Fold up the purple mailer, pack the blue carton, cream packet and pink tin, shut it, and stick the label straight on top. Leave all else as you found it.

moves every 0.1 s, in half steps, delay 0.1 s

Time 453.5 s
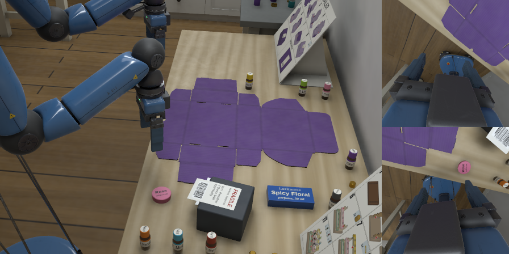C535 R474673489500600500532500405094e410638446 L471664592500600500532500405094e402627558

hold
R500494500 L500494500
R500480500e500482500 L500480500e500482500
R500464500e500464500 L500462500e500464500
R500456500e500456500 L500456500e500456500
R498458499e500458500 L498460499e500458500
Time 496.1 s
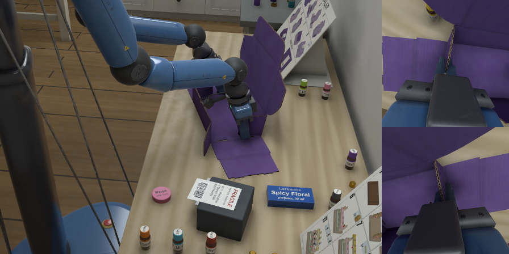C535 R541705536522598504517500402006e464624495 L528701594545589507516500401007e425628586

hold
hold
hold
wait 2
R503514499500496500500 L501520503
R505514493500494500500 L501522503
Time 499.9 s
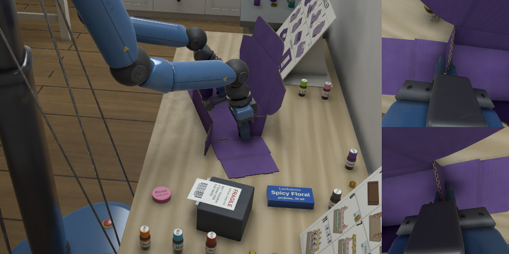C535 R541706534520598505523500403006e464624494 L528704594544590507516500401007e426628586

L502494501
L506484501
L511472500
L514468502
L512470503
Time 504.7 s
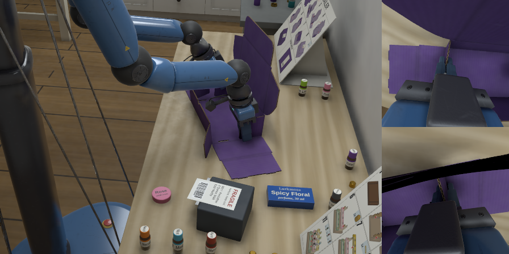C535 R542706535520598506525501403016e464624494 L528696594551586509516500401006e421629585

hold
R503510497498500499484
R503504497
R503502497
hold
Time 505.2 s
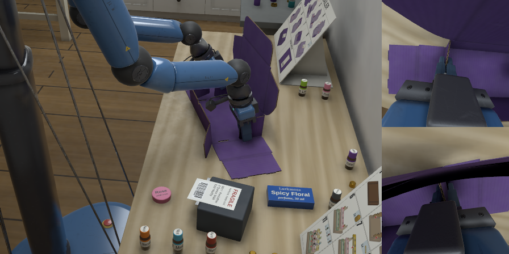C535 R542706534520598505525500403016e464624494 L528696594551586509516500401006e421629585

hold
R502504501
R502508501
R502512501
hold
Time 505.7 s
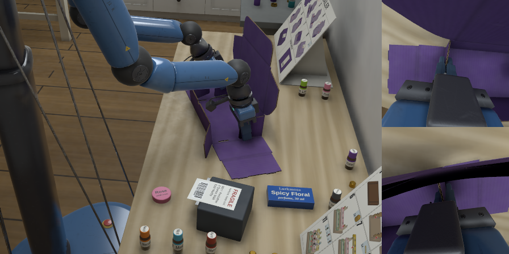C535 R542706534520598505526500403006e464624494 L528696594551586509516500401006e421629585

hold
L498510499500500504539
hold
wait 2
L500508500
hold
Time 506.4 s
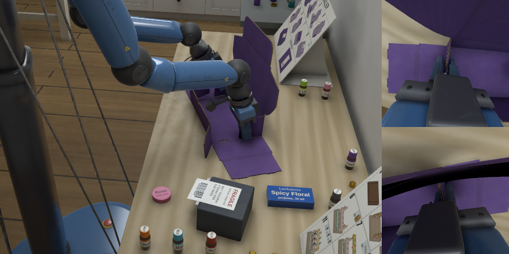C535 R542706534520598505526500403006e464624494 L527697594550586509517501401025e421629585

hold
hold
L498494499499500502500
L473456497496492514500
L447422501492486525500
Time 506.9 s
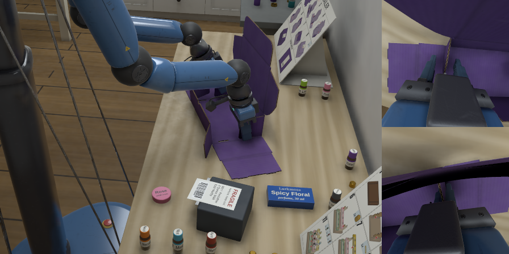C535 R542706534520598505526500403006e464624494 L527697594549587509516500401045e421629585

L447430538484490532500
L456458583475496537500
L467480608471500538500
L474496615470502535500
R502512501504502502500 L478526606470504529500
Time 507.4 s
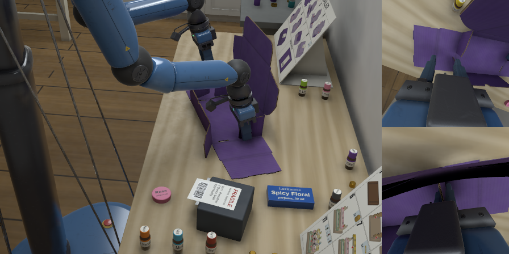C535 R542706534520598505526500403006e464624494 L514682608522597495524490404045e425628588

R503512499507502503500 L484558589472504520500
R503512499507500503500 L488592558476502509500
R502512501506500502500 L494606528485500500500
L500578504492500499500
R500512500504502502500 L507538490
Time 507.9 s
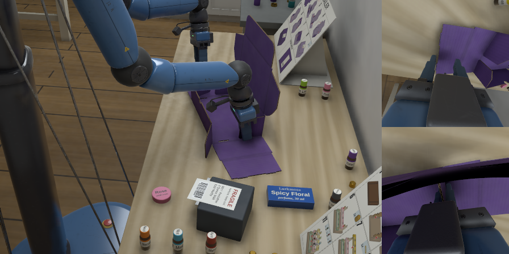C535 R542706534519598509526504403006e464624493 L509700628508595471524470408045e441624602

L508514482
L508500477
L508484477498500499500
L508464482496500498500
R500512500500500500500 L507444475492500499500
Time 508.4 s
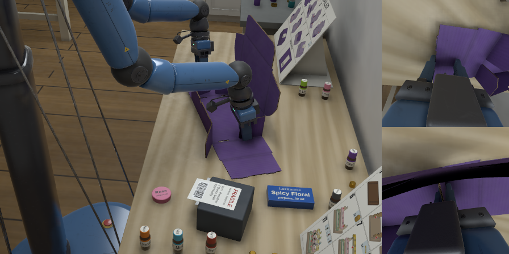C535 R542706534519598509525504403006e464624493 L511703624508595470524469408047e442624601

R499512502498500499500 L509428463490500498500
R499512502498500499500 L514422452490500498500
R499512502498500499500 L516422442490500498500
L521428431488500497500
L522436423487500499500
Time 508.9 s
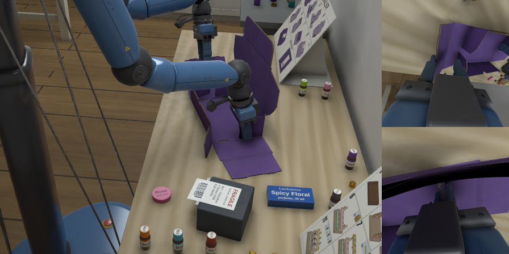C535 R542706534520598506526500403006e464624494 L513684614510593464524463410046e438626597

L524448414489500500500
R500512500 L527460407
L528478403496500498500
L528496403
L524516413
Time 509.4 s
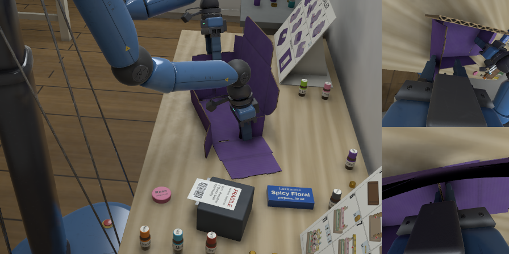C535 R542706534520598506526500403006e464624494 L519671590511590459523457413046e437626591

L518524438
L501506509
L482482577
L472482610
L472492616
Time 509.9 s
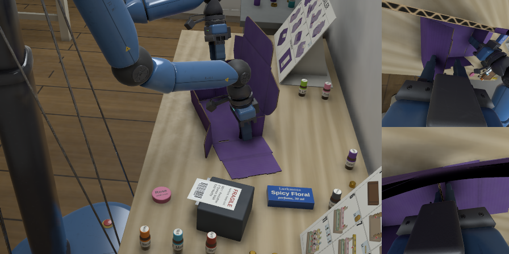C535 R542706534520598506526500403006e464624494 L521672585512590458523456413046e437626590

L474506617
L473516614497502501500
L473522614
L472532610496500498500
L479554585492500499500
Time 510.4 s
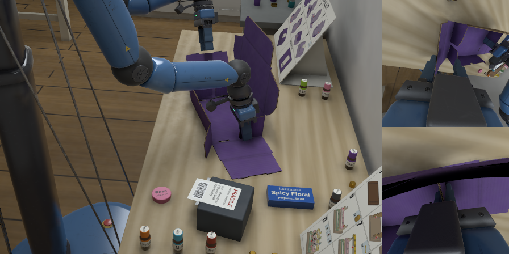C535 R542706534520598506526500403006e464624494 L513673617512589456522454414045e439625599

L488570554488500497500
L496554524490500498500
L500528504
L503510499
L503504499
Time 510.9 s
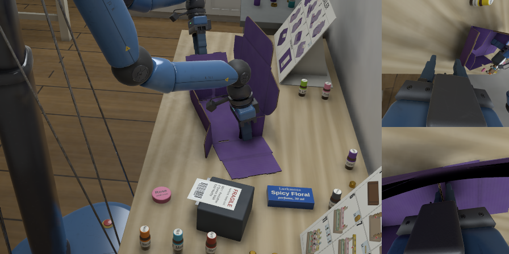C535 R542706534520598506526500403006e464624494 L509686629513585448521447418045e443622607

hold
hold
L515514496500500500525
L528520481498500499500
L532488446496500498500
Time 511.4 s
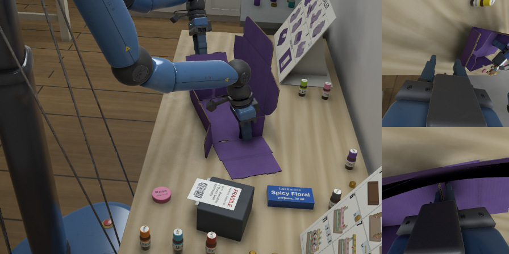C535 R542706534520598506526500403006e464624494 L510688628513585449521447418045e443622608

L530452410494500498500
L528454390494500499500
L529476386492500499500
L530504389490500498500
L528524399
